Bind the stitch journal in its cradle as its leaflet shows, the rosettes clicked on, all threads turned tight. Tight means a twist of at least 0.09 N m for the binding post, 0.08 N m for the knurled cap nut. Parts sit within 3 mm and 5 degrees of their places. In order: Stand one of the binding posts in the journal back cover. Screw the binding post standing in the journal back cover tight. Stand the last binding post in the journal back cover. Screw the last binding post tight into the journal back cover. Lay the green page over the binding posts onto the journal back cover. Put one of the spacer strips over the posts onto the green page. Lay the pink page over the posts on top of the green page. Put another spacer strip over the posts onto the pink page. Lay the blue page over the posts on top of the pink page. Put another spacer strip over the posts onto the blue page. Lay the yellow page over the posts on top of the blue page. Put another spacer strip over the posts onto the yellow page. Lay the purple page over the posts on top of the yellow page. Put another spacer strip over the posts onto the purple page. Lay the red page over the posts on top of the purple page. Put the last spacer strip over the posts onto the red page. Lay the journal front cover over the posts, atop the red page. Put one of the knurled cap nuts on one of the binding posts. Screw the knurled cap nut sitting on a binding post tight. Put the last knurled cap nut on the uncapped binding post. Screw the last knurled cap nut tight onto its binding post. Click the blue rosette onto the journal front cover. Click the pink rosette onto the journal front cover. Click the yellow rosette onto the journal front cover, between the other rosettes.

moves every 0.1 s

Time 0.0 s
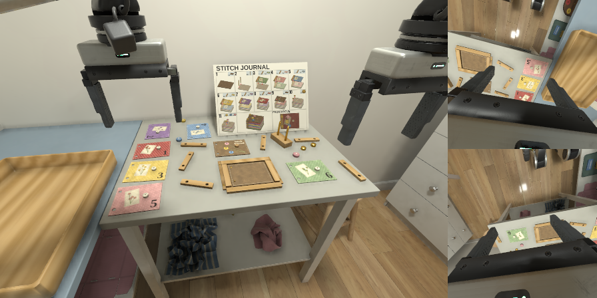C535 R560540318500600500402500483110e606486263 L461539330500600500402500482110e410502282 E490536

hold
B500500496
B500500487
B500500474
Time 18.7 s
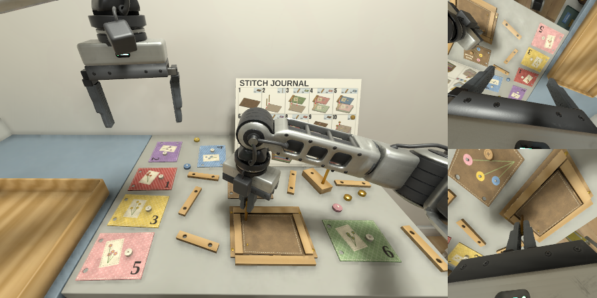C536 R513600327500600500578500437007e581557308 L463544331500600500402500482110e412507283 E490536

R500501501500554500500
R500501500500545500500
R500501500500533500511e499501500
R500501500500519499500
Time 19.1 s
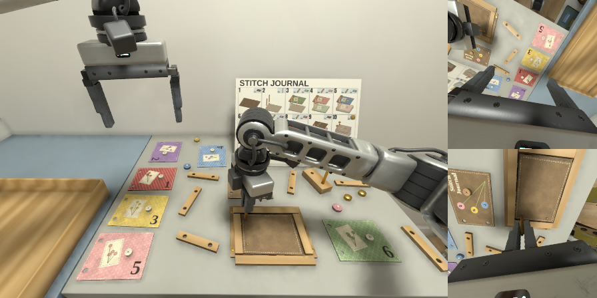C536 R513600327500600500529500404018e581559308 L463544331500600500402500482110e412507283 E490536

hold
hold
hold
hold
R500500500500487500500
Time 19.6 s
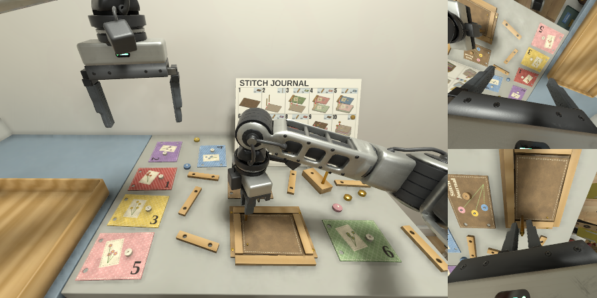C536 R513600327501600500528500404018e581559308 L463544331500600500402500482110e412507282 E490536

R500501500500473500500
R500501500500459500500
R500502500500450500500
R500502500500446500500
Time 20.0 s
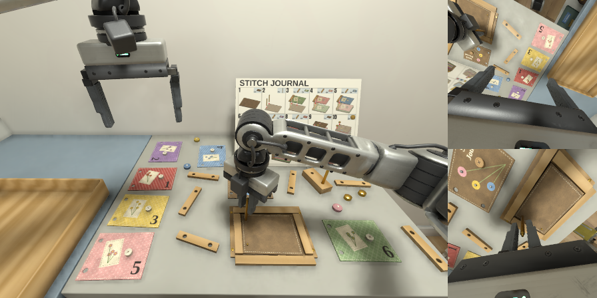C536 R513601327501600500580500440018e581557308 L463544331500600500402500482110e412507282 E490536

R500502500499445500500
R500501500499445500500
R501501500500445500500
R500501500500444500500
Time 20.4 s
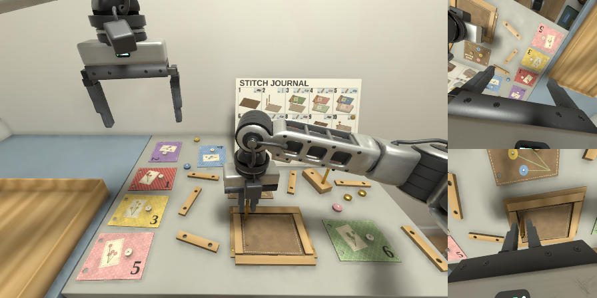C536 R513601327501600500598499519018e582555309 L463544331500600500402500482110e412507282 E490536

R500502500500444500500
R500502500500445500500
R500502500500445500500
R500502500500445500500
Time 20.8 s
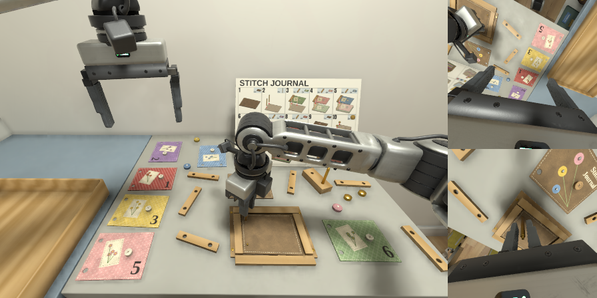C536 R513602327501600501553499585018e582553309 L463544331500600500402500482110e412507282 E490536

R500502500500445500500
R500501500499445500500
R500501500499444500500
R500502501500444500500
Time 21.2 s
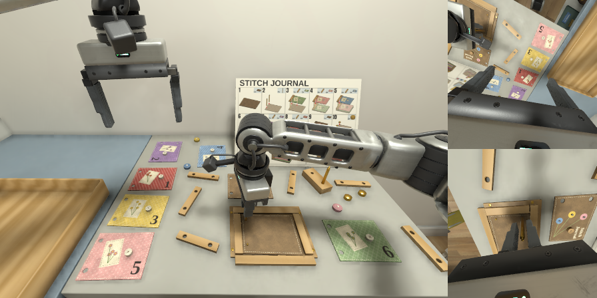C536 R513603327500600500473500596018e582551309 L463544331500600500402500482110e412507282 E490536

R500502500500445500500
R500502500500445500500
R500501500500445500500
R500501500500445500500
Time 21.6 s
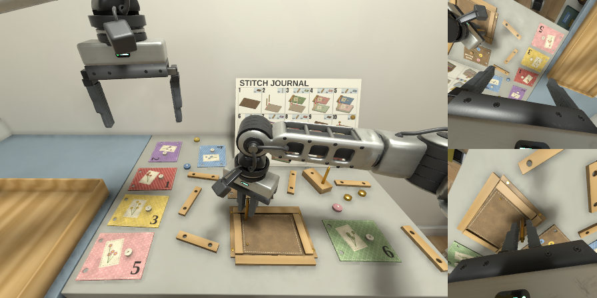C536 R513604327500600501411500545018e583550309 L463544331500600500402500482110e412507282 E490536

R500502500499445500500
R501502500499444500500
R500502500500444500500
R500502500500445500500
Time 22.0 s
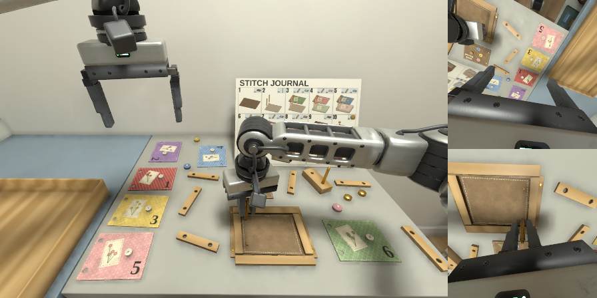C536 R513605327500600500406500465018e583548309 L463544331500600500402500482110e412507282 E490536

R500501500500447500500
R500501500500455500500e500494501
R500501500500466500482
R500501500500481500500
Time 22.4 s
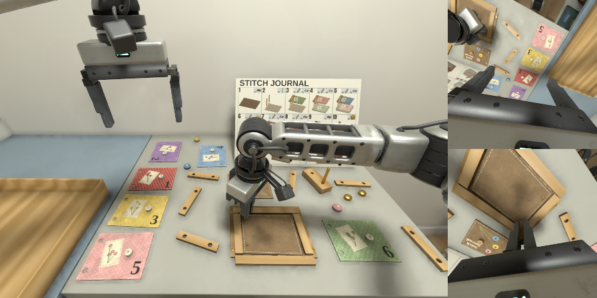C536 R513605327500600500443500418007e583547310 L463544331500600500402500482110e412507282 E490536

hold
hold
R500500500500502500500
R500500500500513500500
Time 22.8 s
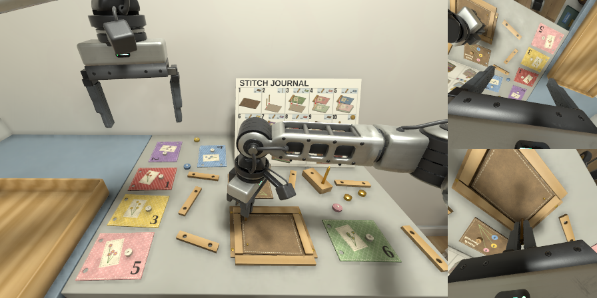C536 R513605327500600500442500419007e583547310 L463544331500600500402500482110e412507282 E490536

R500500500500526500500
R500500500500540500500
R500500500500550500500
R500500500500554500500
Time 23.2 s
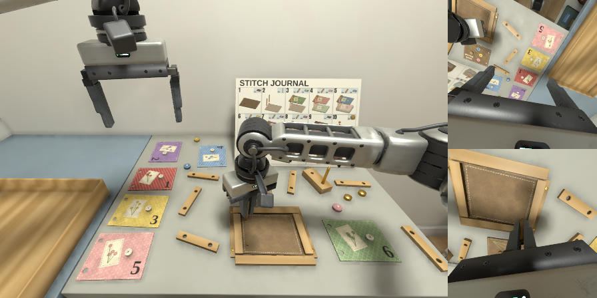C536 R513605327500600500405500469007e583548310 L463544331500600500402500482110e412507282 E490536

R500500500500555500500
R500500500500555500500
R500500500500555500500
R500500500500556500500
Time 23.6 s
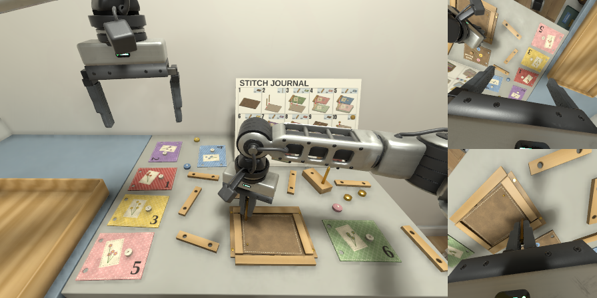C536 R513605327500600500413500549007e583550309 L463544331500600500402500482110e412507282 E490536

R500500500500556500500
R500500500500555500500
R500500500501555500500
R500500500501555500500
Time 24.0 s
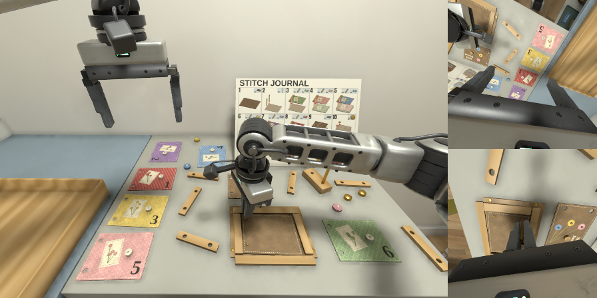C536 R513605327500600500477500597007e583552309 L463544331500600500402500482110e412507282 E490536

R500500500500555500500e499501500
R500500500500555500500
R500500500500555500500
R500500500500556500500
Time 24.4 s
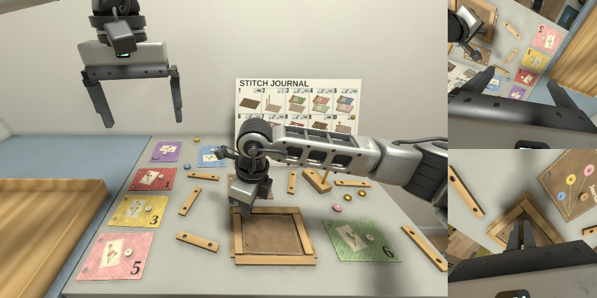C536 R513605327500600500556500583007e583554309 L463544331500600500402500482110e412507283 E490536

R500500500500556500500
R500500500500555500500
R500500500500555500500
R500500500500555500500
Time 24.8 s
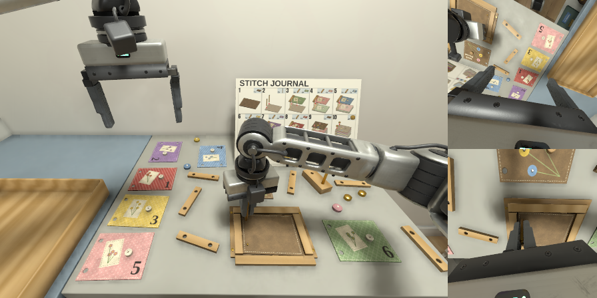C536 R513605327500600500599500515007e582557308 L463544331500600500402500482110e412507282 E490536

R500500499500555500500
R500500499500555499500
R500500500500556500500
R500500500500556500500
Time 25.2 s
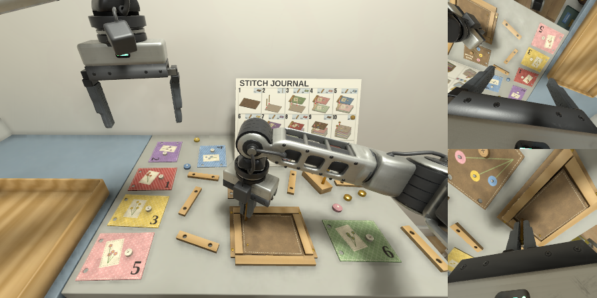C536 R513605327500600500578500437007e582560307 L463544331500600500402500482110e412507282 E490536

R500500500500554500500
R500500500500545500500
R500500500500533500511
R500500500500518500500
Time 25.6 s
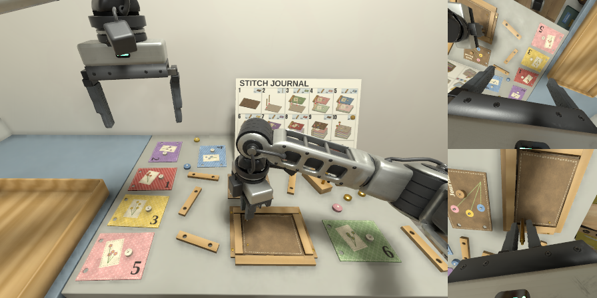C536 R513605327500600500529500404018e581563306 L463544331500600500402500482110e412507282 E490536

R500500500500506500500
hold
hold
hold
R500500500500487500500
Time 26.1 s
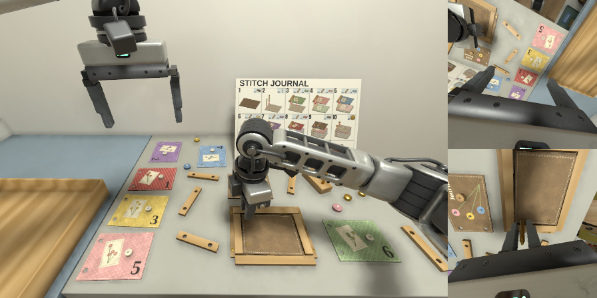C536 R513605327500600500529500404018e581563306 L463544331500600500402500482110e412507282 E490536

R500500500500473500500
R500500500500460500500
R500500500500450500500
R500500500500446500500
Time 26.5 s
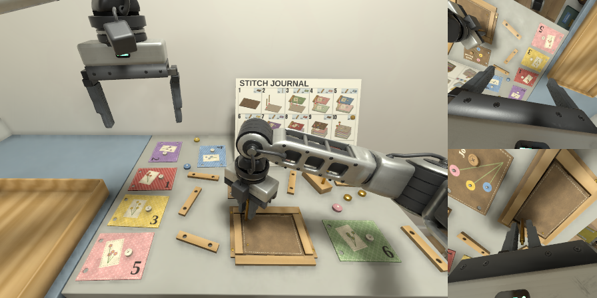C536 R513605327500600500580500441018e581561307 L463544331500600500402500482110e412507282 E490536

R500499500500445500500
R500500500500445500500
R500500500500445500500
R500500500500445500500
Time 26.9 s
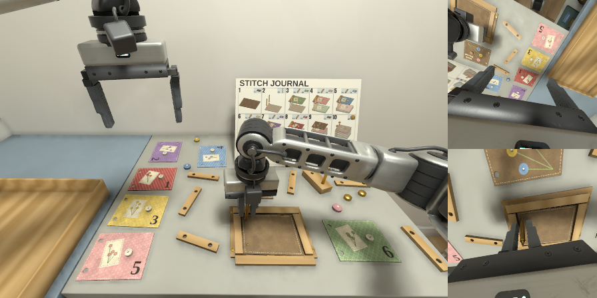C536 R513605327500600500598500519018e582558308 L463544331500600500402500482110e412507282 E490536

R500500500500444500500
R500500500500444500500
R500500500500445500500
R500500500500445500500
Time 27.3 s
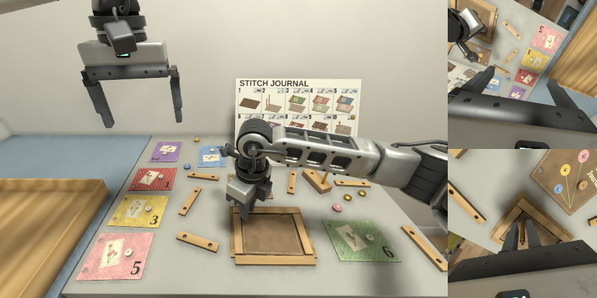C536 R513605327500600500553500585018e582555308 L463544331500600500402500482110e412507283 E490536

R500500500500445500500
R500500500500445500500
R500500500500445500500
R500499500500444500500
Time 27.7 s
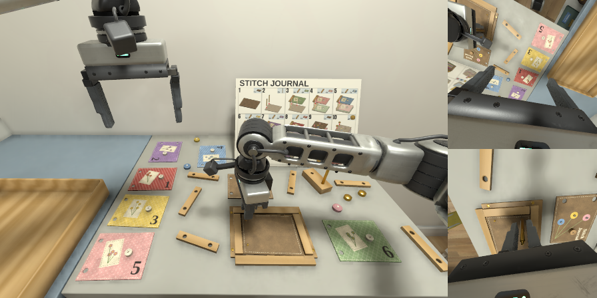C536 R513605327500600500473500596018e583553309 L463544331500600500402500482110e412507283 E490536

R500500500500444500500
R500500500500445500500
R500500500500445500500
R500500500500445500500
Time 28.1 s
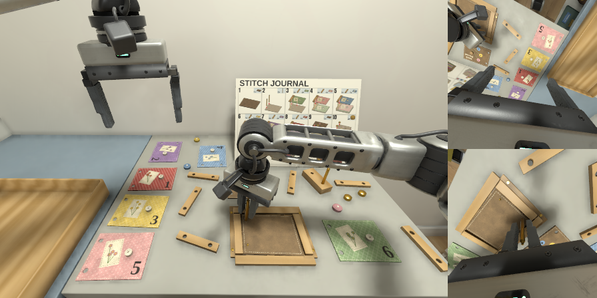C536 R513605327500600500411499545018e583551309 L463544331500600500402500482110e412507282 E490536

R500500500500445500500e499491502
R500500500500445500500
R500500500500445500500
R500500500500445500500
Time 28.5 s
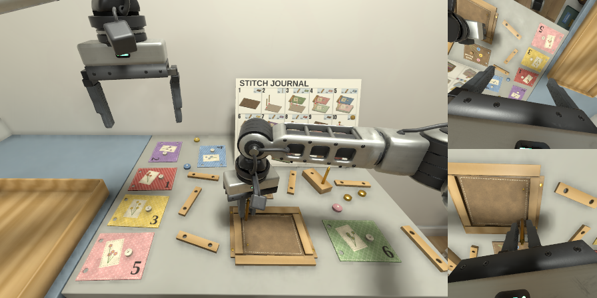C536 R513605327499600500406499465018e583548309 L463544331500600500402500482110e412507282 E490536

R500500500500446499500
R500500500500455499500
R500500500500466500482
R500500500500481500500
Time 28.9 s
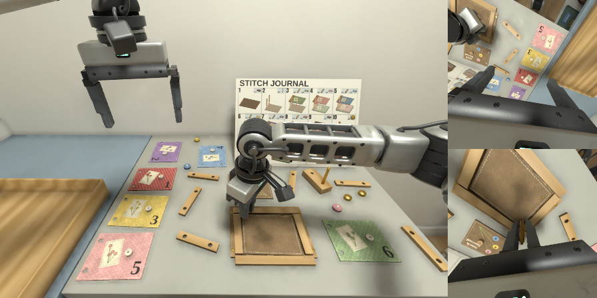C536 R513605327500600500443500418007e583547310 L463544331500600500402500482110e412507282 E490536

hold
hold
R500500500500502500500
R500500500500513500500
